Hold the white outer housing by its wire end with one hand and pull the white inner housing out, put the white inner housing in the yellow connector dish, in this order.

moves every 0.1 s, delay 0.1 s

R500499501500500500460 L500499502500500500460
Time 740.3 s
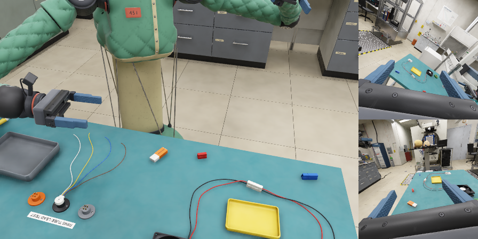C538 R444609401599509494495491401110e302638489 L585564480499515401405470496110e638619629

R507500501500501504460 L499500499501500500460
R520501500500503509460 L498502494502501500460
R533503499499505515460e516481471 L498505490504501500460
R543506498498506520462e531493465 L498508486505502500464
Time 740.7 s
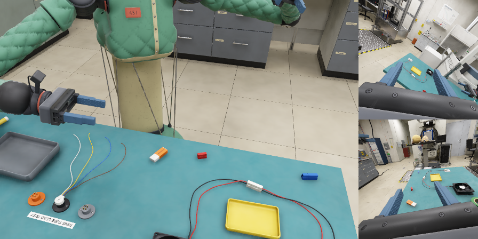C538 R452610401597520490492490401059e304632483 L584565478498519402405470496066e639616628

R547506497493505523500e542497460 L497509483506502500500
R548506497487503525500e545491457 L496510481507502500500
R542506497480498524500e542486460 L494511479508503501500
R533505498475492522500 L493513476509503501500
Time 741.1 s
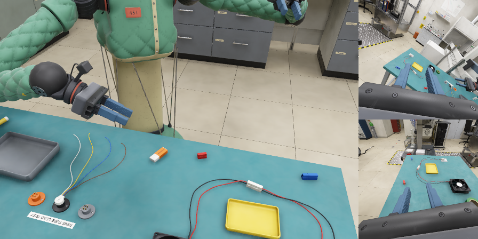C538 R471614399586548481495471404038e320629468 L583570469495528404405470496038e641614618

R525504499472487520500 L492514473511503500500
R521503500472484519500 L491515470512504500500
R517503500473483517500 L491516470511504500500
R516502499473481517500 L491517469511504501500
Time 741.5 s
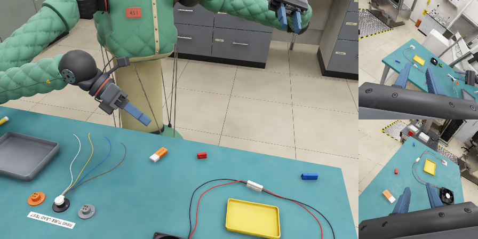C538 R482616398574563476530437428038e330624459 L580578455490544411405470496038e640619599

R516502500475480517500 L491517470511503501500
R516502500475479517500e524483482 L492516469512503500500
R516503500476479517500 L492517470512504500500
R515503499476478517500 L491517470512504501500
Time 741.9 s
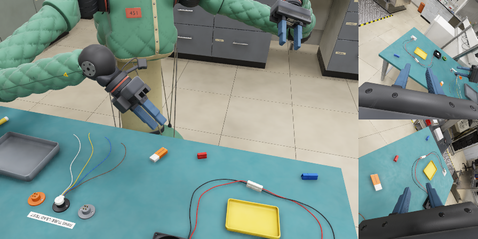C538 R489618397565571473563430466038e338617452 L577586442485558420405470496038e637621581

R515503500478477516500 L491517471511503501500
R515502500478476516500 L491518470511503500500e484507454
R515502499478475516500 L492518470512503501500
R516503500479474515500 L492517471512502502500
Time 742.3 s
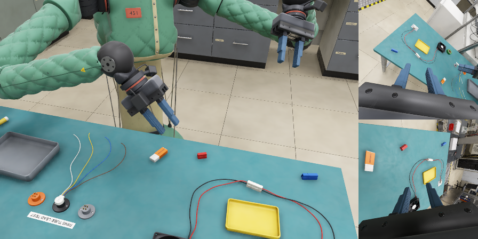C538 R495619397558576472580441507038e346611447 L574593431481569431405469496038e631623564

R516503500480474515500 L492517472512501502500
R516503500479473515500 L492518472512499503500
R516503499480472514500e521487490 L492517474512498504500
R515503499481472513500e520487491 L493515477511497504500
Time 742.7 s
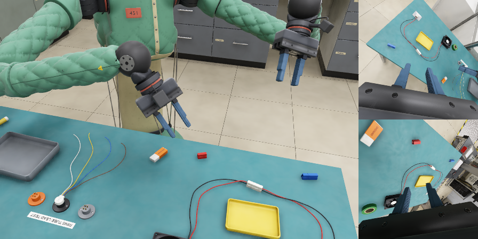C538 R502622396553580471579466552038e353606443 L571601419477579443406466490038e625623550

R516503500481472512500e520490492 L493514478511496504500
R516503500481471512500e519492493 L493514479511495505500
R516504500481471511500e518494494 L493514481510494505500
R517504499481470511500e519493494 L494513481510493505500
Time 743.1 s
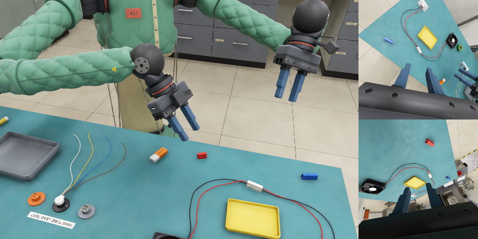C538 R509623395551581471554497584038e359601440 L569608410475586455410462478038e619622539

R516505500481471511500 L495513482510493504500
R516504499481471511500 L494513483510493504500
R516505499481470511500 L493513483510493504500
R515506499481471511500 L494513483510493503500
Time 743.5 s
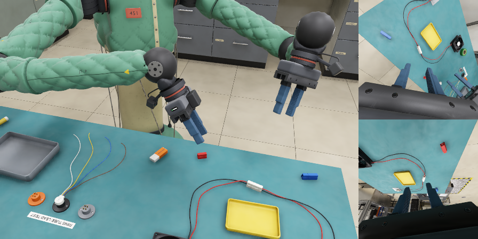C538 R516627395551581471513527596038e366598438 L567614403473590465415461464038e613622530

R516505499481471510500 L494514483510493503500
R516506499481470511500e521492495 L494514484510493503500
R515506499481470511500e518493496 L495514485510493503500
R515506499481470511500e520493496 L493514484510493502500
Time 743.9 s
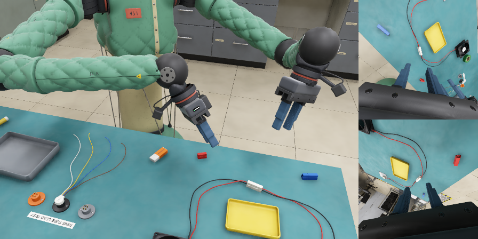C538 R523629394551581470468550581038e371593436 L565620395472593476421463450038e606621521

R515508499482471510500e519497497 L494514485510493502500
R515508499481470510500e519496497 L493515485511492502500
R514509498481470511500 L494516486511492502500
R514508499481471511500 L493516487510493501500
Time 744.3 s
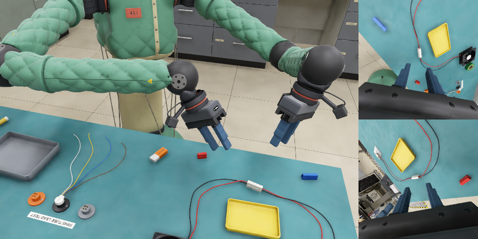C538 R529634393551581471432559545038e377590435 L562627389471595488428470437038e599619513

R513508499481471510500 L494516488510493500500
R513510498481471510500 L494517489510492500500
R513510498481470511500 L494518490510492500500
R512511498481470511500e521495498 L493519490510492500500
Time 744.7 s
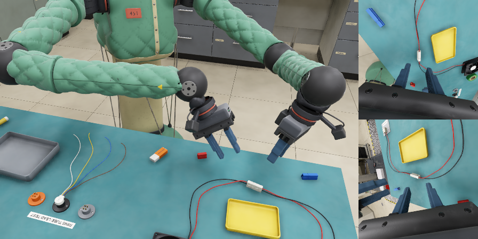C538 R535638391551581470415552497038e383588434 L560635384471596499436480426038e591618506

R511511498482471510500 L494519492510493500500
R511512498481470511500 L493521494511493500500
R510513498481471511500 L494520497510493499500
R510513498481470511500 L494519499509493499500
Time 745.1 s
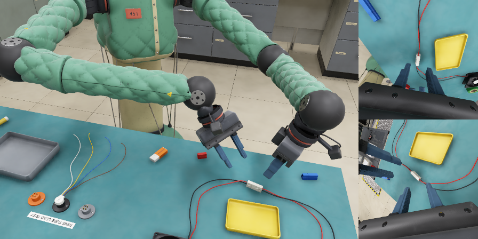C538 R540645390550581470421529445038e389585434 L558645381470595512445493417038e583617500

R509514498482471510500 L495515501508494499500
R507512498483474509500e517498500 L496512502506496499500
R504510499486479507500e516492499 L497507502503498499500
R504506499489483506500 L498502502
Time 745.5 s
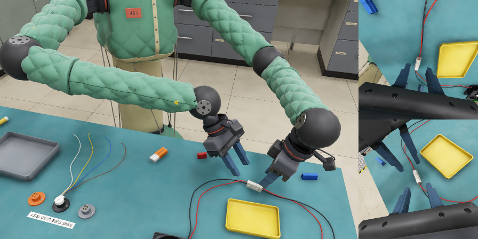C538 R543649389551581470441507419038e393581434 L557650380471594517449499414038e580617497

R502505500493489504500
L500496500500500500500
hold
hold
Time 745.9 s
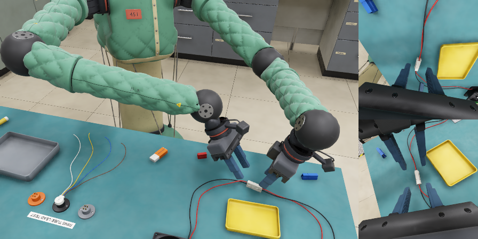C538 R544651388551581470450500414038e394581434 L557650381471594517449500414038e579618497

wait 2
L499497502
R499497502
L498497502
hold
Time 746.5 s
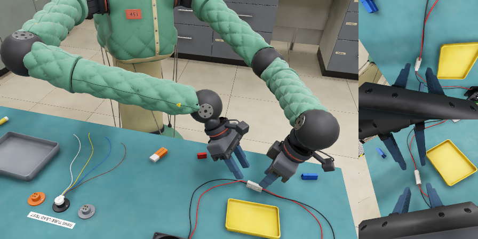C538 R544651389551581470449500414038e394581434 L557650381471594517449500414038e580618497

hold
hold
R504505498 L498506502
R508511495 L496514503
R511516494 L495519504
